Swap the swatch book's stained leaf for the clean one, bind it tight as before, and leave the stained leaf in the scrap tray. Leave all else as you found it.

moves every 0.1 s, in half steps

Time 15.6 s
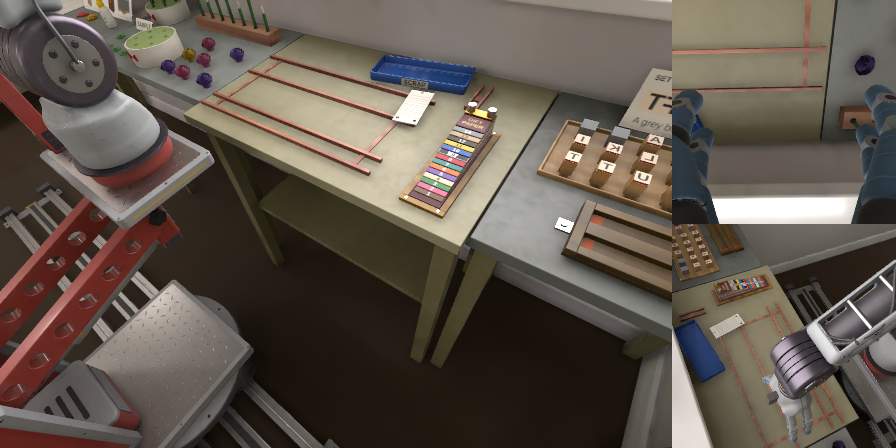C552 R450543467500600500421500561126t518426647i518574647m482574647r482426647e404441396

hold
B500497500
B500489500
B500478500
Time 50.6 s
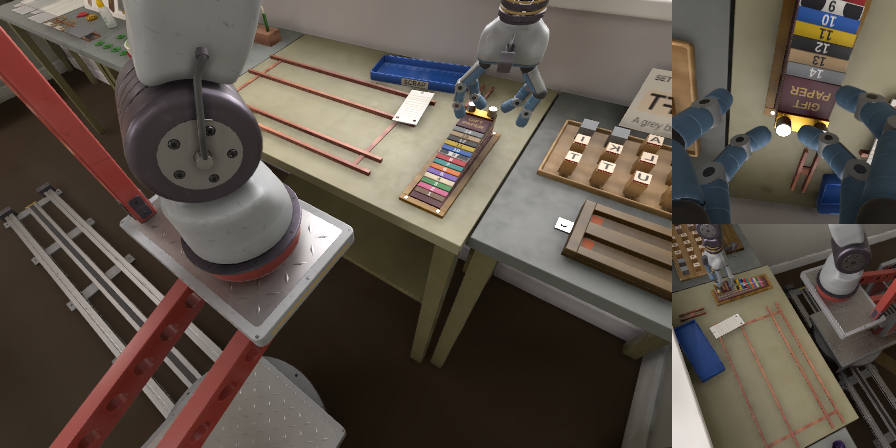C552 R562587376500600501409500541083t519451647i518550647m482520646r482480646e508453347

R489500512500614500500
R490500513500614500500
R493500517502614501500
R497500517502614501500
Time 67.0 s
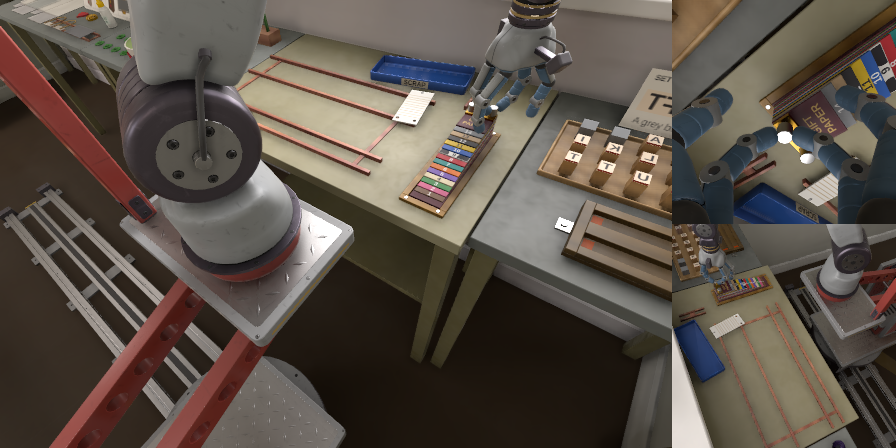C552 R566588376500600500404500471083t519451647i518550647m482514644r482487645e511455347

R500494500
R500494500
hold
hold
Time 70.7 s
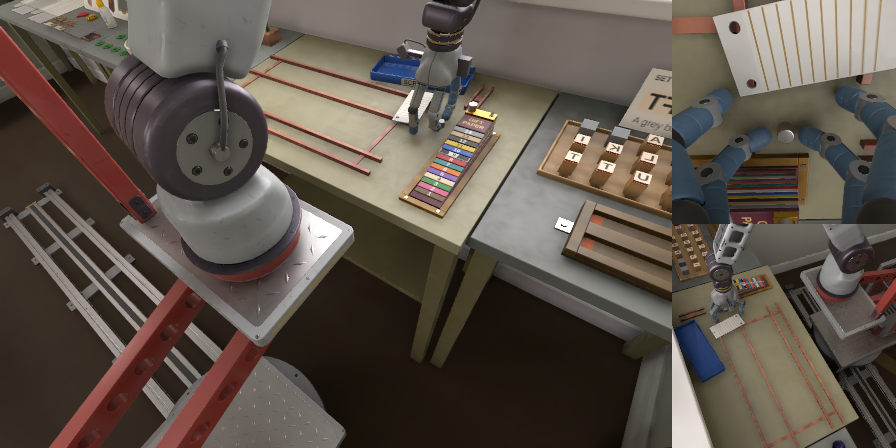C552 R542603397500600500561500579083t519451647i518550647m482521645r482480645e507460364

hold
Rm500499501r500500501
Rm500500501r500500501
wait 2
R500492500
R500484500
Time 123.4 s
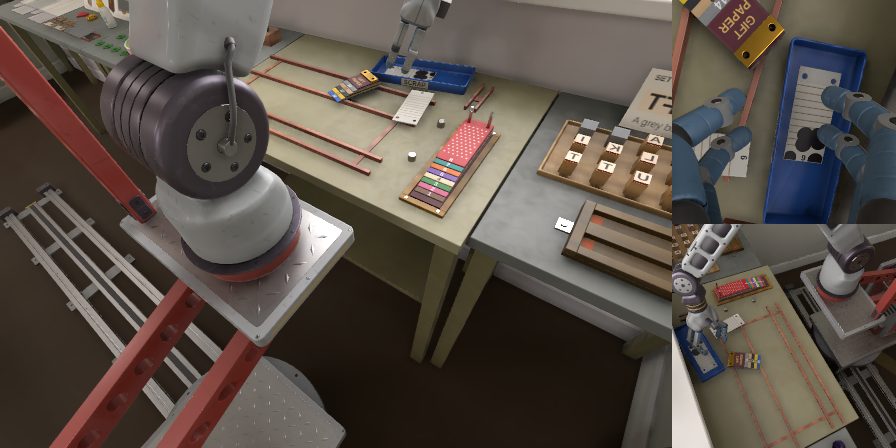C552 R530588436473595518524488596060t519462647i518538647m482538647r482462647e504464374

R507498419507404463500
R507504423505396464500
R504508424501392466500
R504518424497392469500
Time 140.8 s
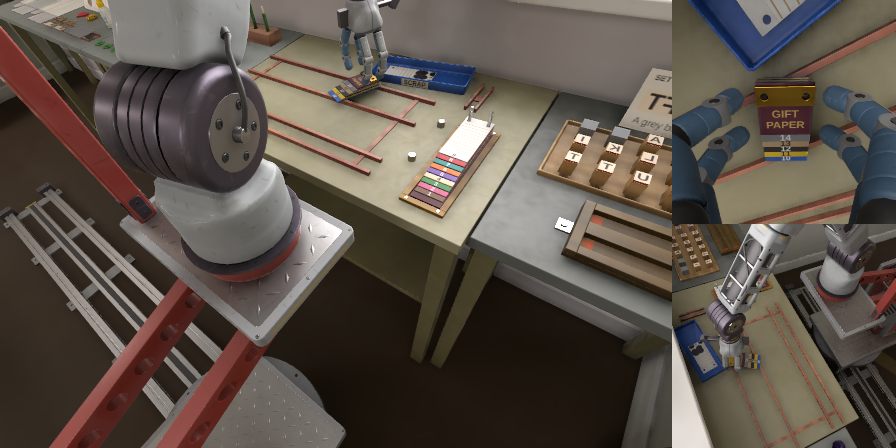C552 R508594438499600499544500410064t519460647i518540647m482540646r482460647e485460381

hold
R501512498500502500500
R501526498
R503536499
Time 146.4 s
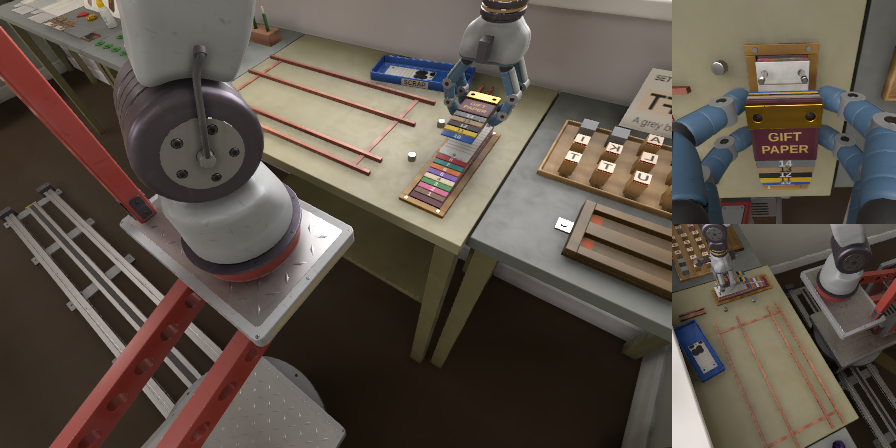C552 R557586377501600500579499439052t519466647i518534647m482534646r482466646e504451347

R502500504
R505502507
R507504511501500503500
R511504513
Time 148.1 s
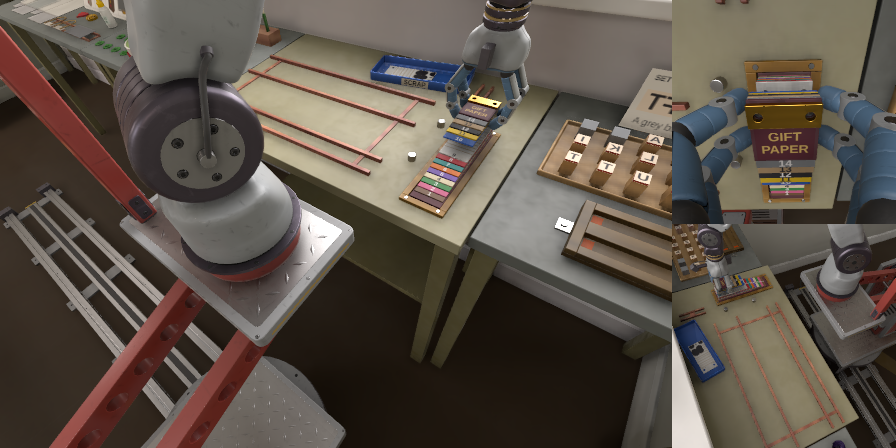C552 R559590380500600500579500439052t519466647i518534647m482534646r482466646e508454350

R500510500
R500514500
R500514500
R500516500
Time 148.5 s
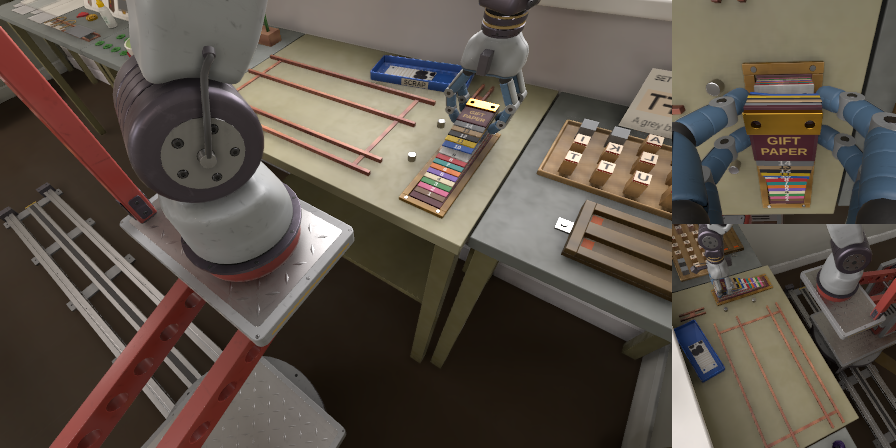C552 R559593380500600500579500439051t519466647i518533647m482534646r482466646e510456351

R500516500m500497500
R500514500i500498499
R500510500
R500508500
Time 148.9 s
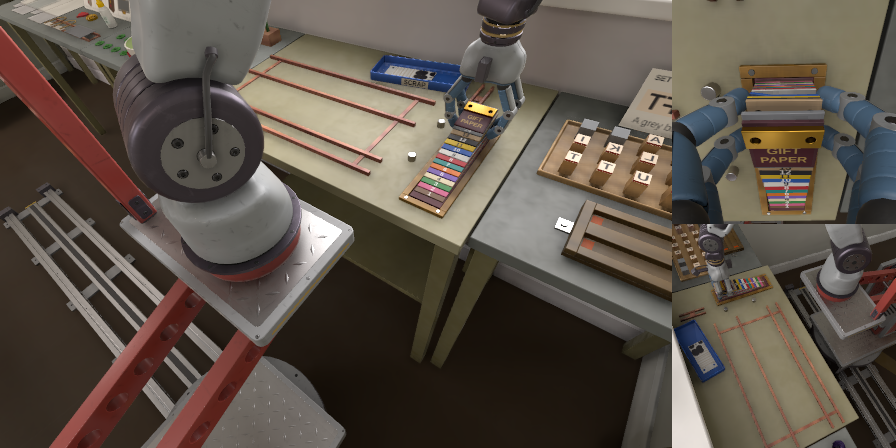C552 R559595380500600500579500439051t519466647i518533646m482534646r482466646e511457352

hold
hold
hold
R500502500t500501500i500499500m500499500r500501500
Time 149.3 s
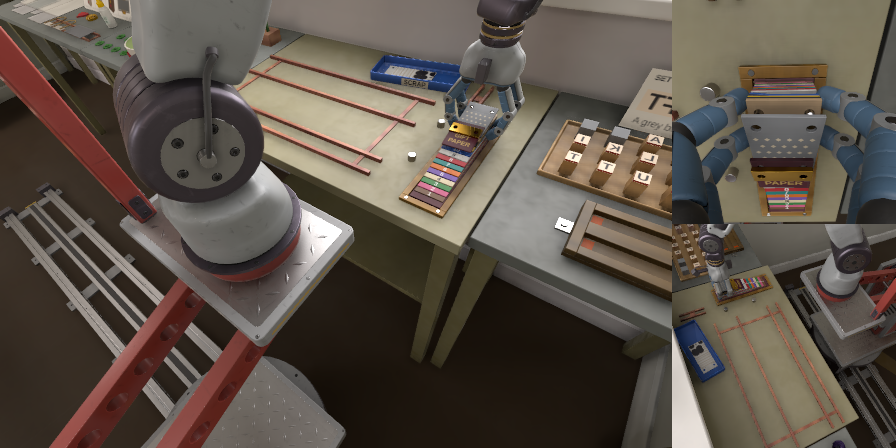C552 R559596380500600500579500439051t519466647i518533646m482534646r482466646e512457352

Rt500501500i500499500m500499500r500501500
Rt500499500i500501500m500501500r500499500
hold
Rt500498500i500501500m500502500r500498500
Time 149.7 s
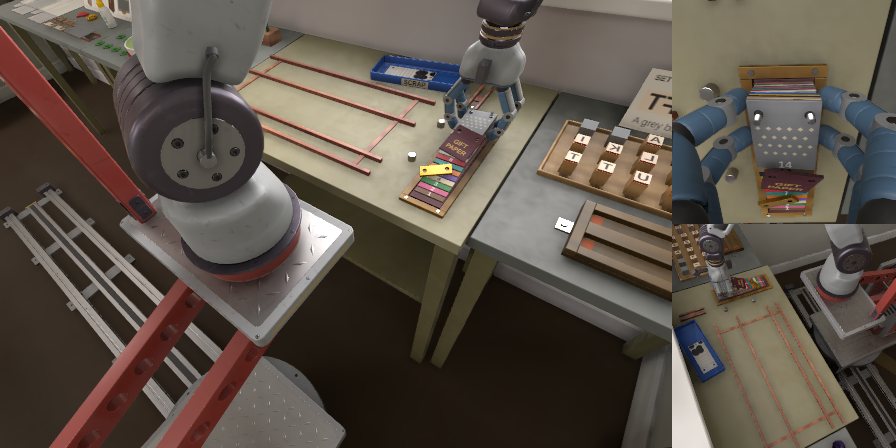C552 R559596380500600500579500439053t519465647i518535646m482535647r482465646e512457352

Ri500502500r500498500
Rt500495500i500505500m500505500r500495500
hold
hold
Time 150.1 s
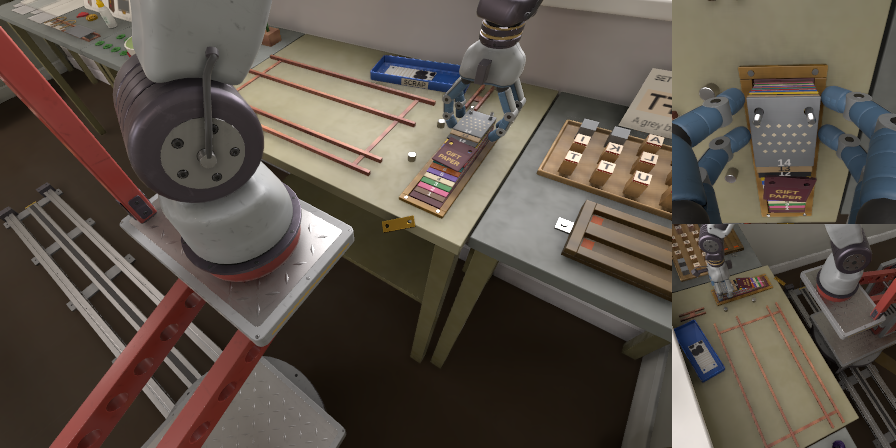C552 R559596380500600500579500439062t519461647i518539646m482539647r482461646e512457352

hold
Ri500501500
hold
hold
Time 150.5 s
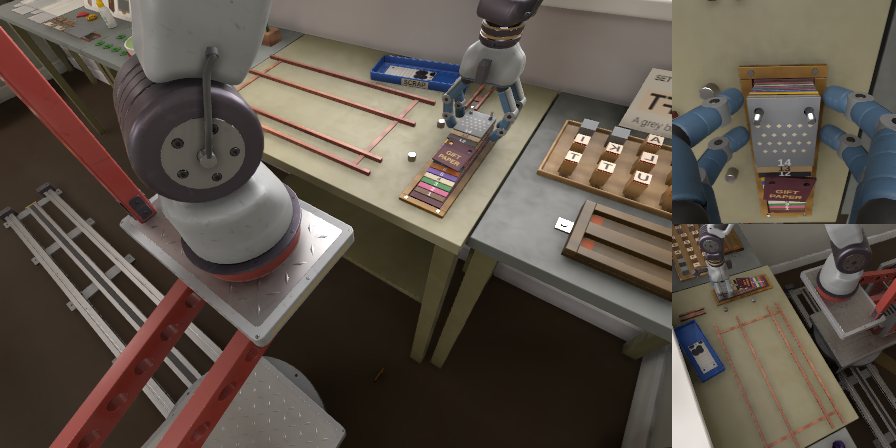C552 R559596380500600500579500439063t519460647i518540646m482540646r482460646e512457352

hold
hold
hold
hold
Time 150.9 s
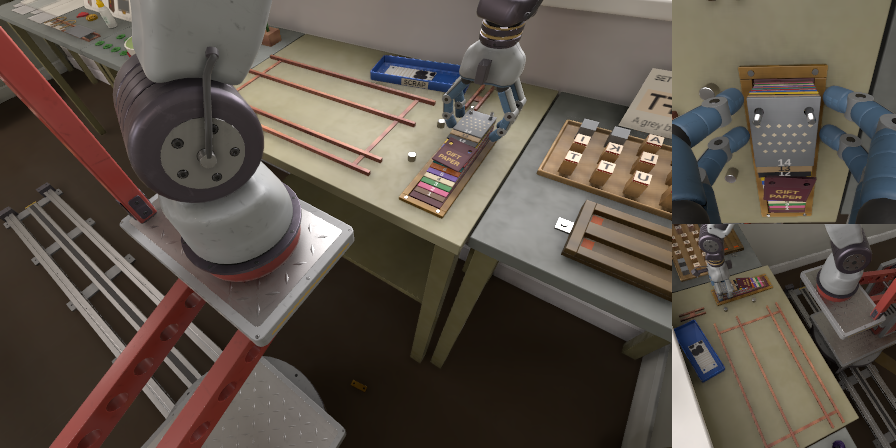C552 R559596380500600500579500439064t519460647i518540646m482540646r482460646e512457352

hold
hold
hold
R500494500t500499500i500502500m500501500r500499500
R500488500t500495500i500505500m500505500r500495500
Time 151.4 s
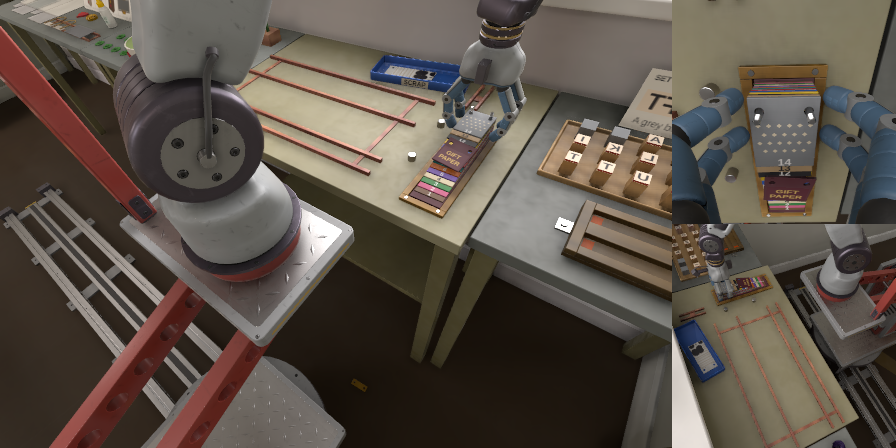C552 R559596380500600500579500439064t519460647i518540646m482540646r482460646e512457352

R501478498
R499472497501500498500
R493470492504500498500
R487474483505500496500
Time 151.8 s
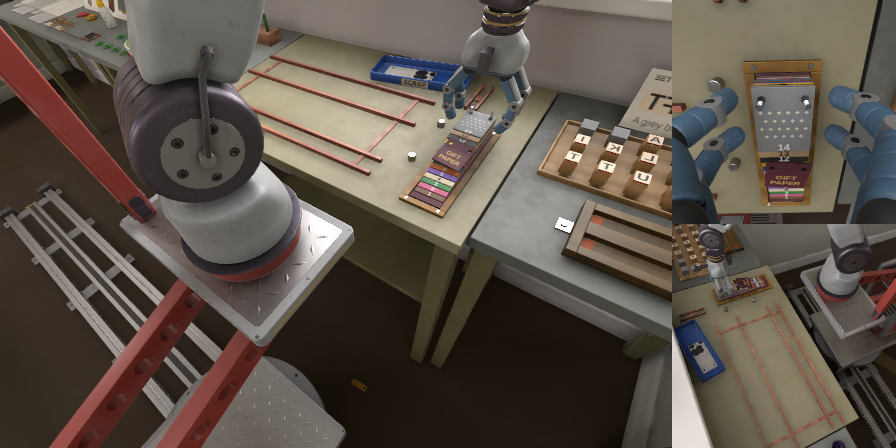C552 R558591380501600501579500439073t519455647i518544646m482544646r482456646e508454349

R481482473508500493500
R474490465512500491500
R471496458513500489500
R469498457513500489500
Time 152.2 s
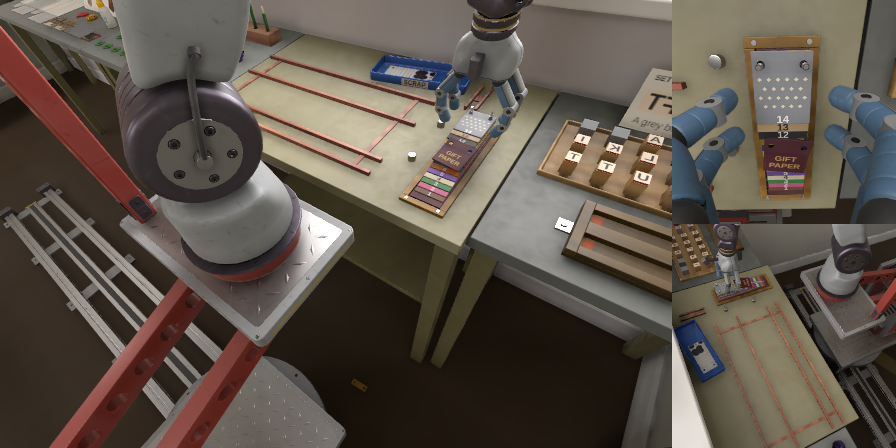C552 R554588373507599509579500439073t519455647i518544646m482544646r482456646e501449342

R471498458512500491500
R470500460512502491500
R473502462509502492500
R474504465506500494500
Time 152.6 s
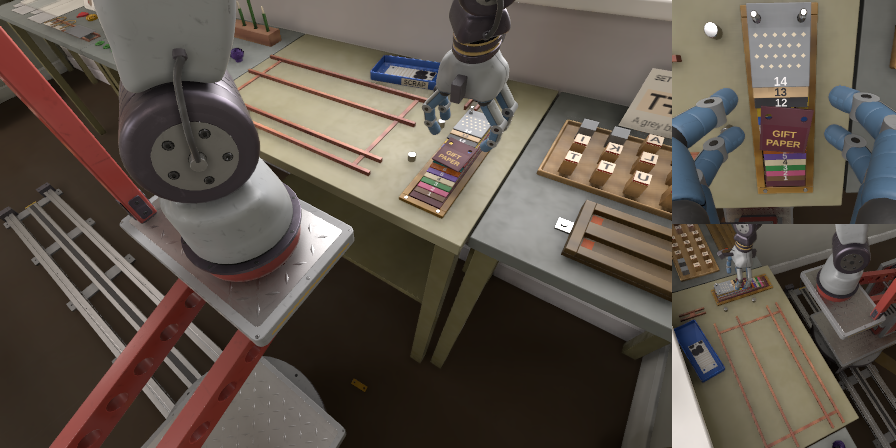C552 R548588365514597518579500438073t519455647i518544646m482544646r482456646e496446336

R478508469505498496500
R481508473
R486508480501500498500
R491504488
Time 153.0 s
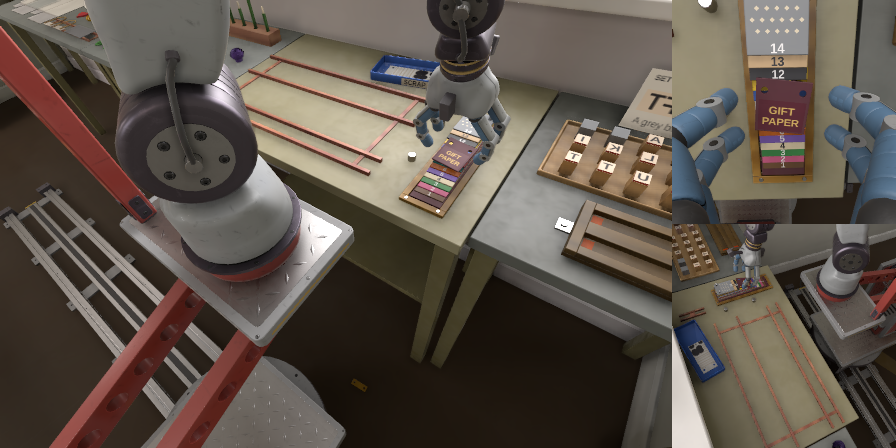C552 R544589360516597520579500439073t519455647i518544646m482544646r482456646e494445333

R494502494
hold
hold
hold
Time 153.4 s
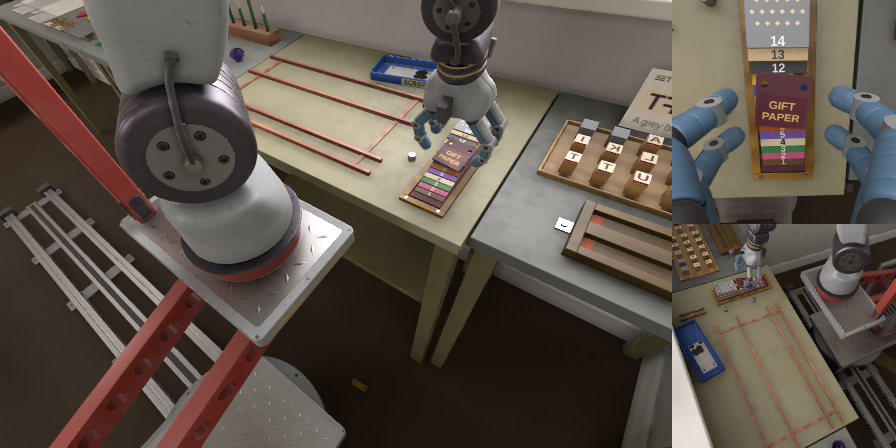C552 R543589359516597520579500439073t519455647i518544646m482544646r482456646e494444333

R499506502
R498512503499500502500
R500518504
R500520504498500503500
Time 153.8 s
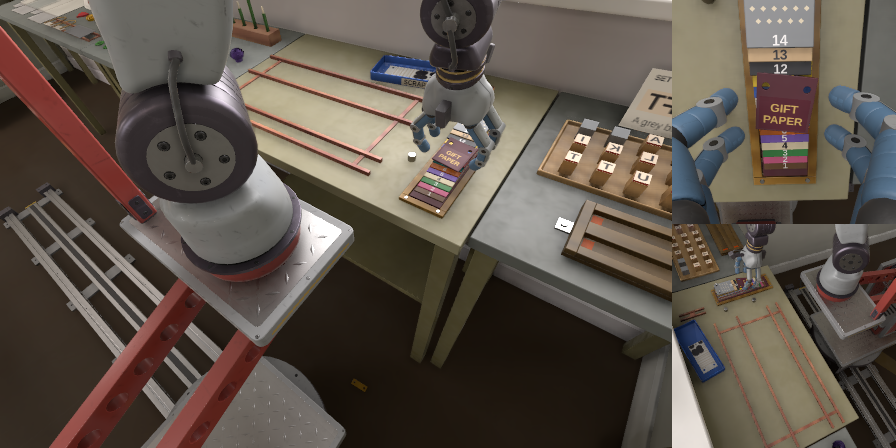C552 R543592360515597520579500439073t519455647i518544646m482544646r482456646e496445334

R500520504
R501518503497500501500
R501514503
R501510503
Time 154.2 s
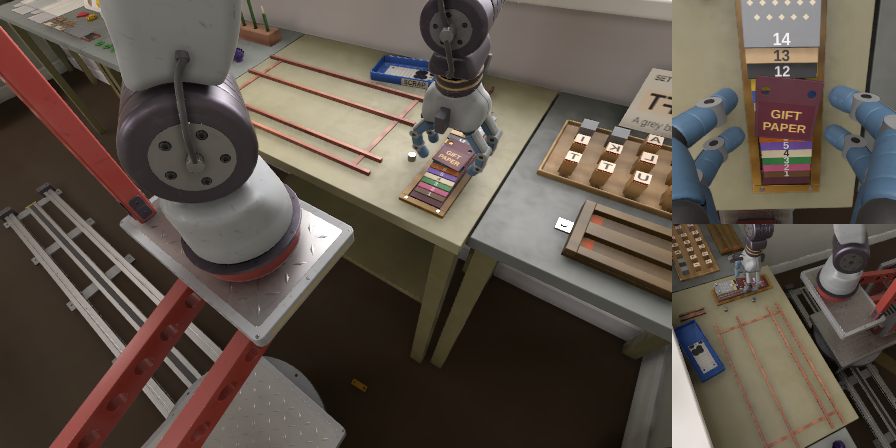C552 R543596361514597519579500439073t519455647i518544646m482544646r482456646e501447336

R502506501
hold
hold
hold
R500498500t500504500i500496500m500496500r500504500
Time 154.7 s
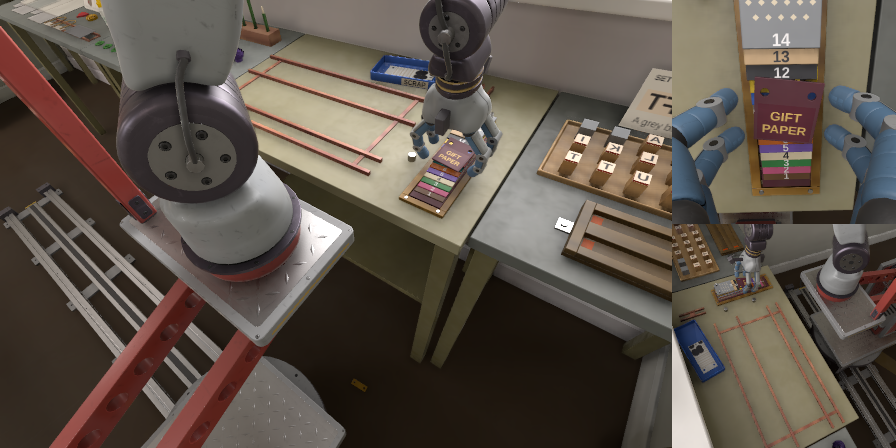C552 R543596361514597519579500439073t519455647i518544646m482544646r482456646e501448337

R501496498t500507500i500493500m500493500r500507500
Rt500510500i500490500m500490500r500510500
Rt500511500i500489500m500489500r500511500
Rt500502500i500497500m500497500r500503500
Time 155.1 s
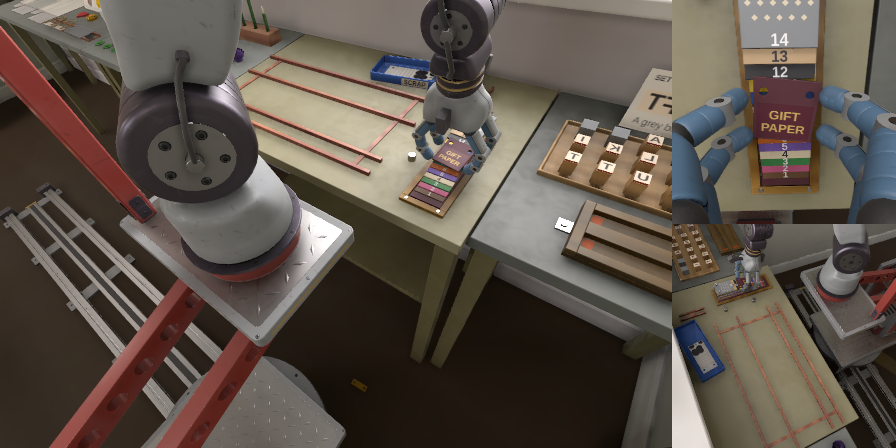C552 R543596361514597519579500439057t519464647i518537646m482537647r482463646e501448336

Rt500499500i500498500m500499500r500502500
hold
Rt500502500i500496500m500497500r500504500
hold
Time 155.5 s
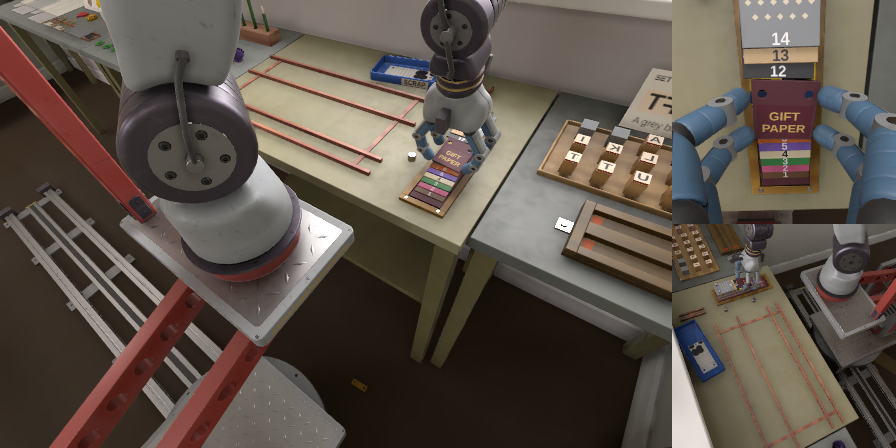C552 R543596361514597519579500439053t519466647i518535647m482533647r482465647e501448336

hold
hold
R499496502
R499490502
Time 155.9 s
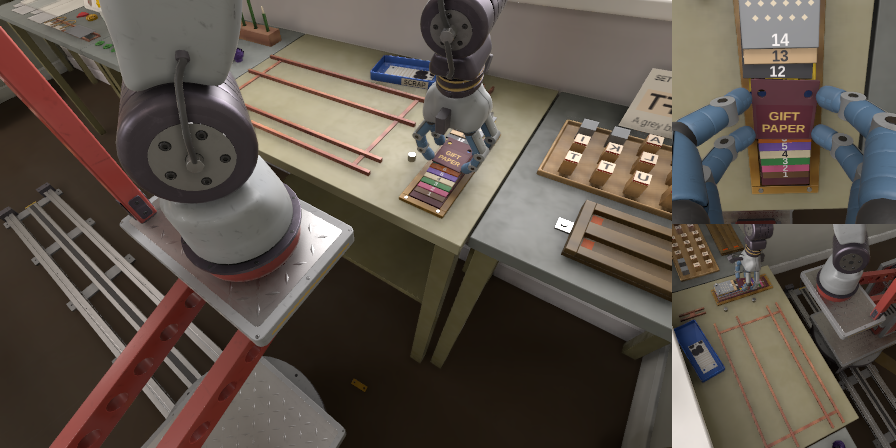C552 R543595361514597518579500439051t519467647i518534647m482532647r482466647e501448336

R500484500499500502500
R500482500498500503500
R500484500
R500488500
